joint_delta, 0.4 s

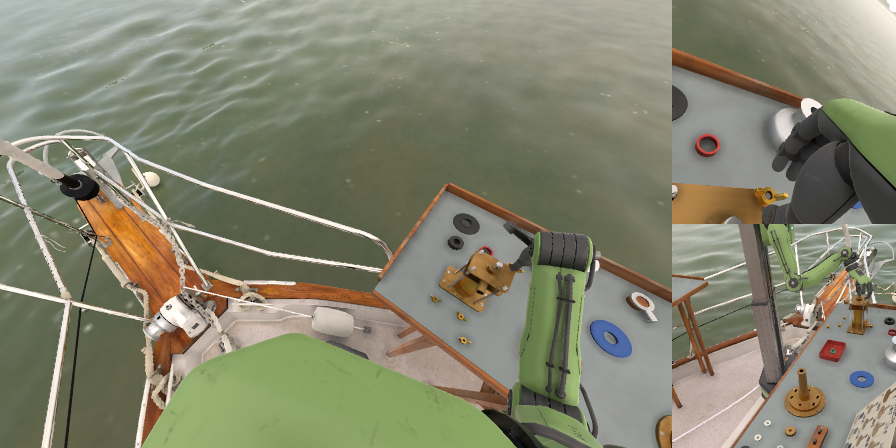R joints 13 27 111 -97 45, 510 -356 218, 1 -2 -100, 71 -70 2, 31, tips 15 24 124, 24 70 125, 6 70 125, -10 40 66. Torso joints 920. Base. Camera 117 24 772, 52 19 -83, 34 -94 0

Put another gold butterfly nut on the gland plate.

R427468664470418499t500500500i500500500r500500499 B500500500
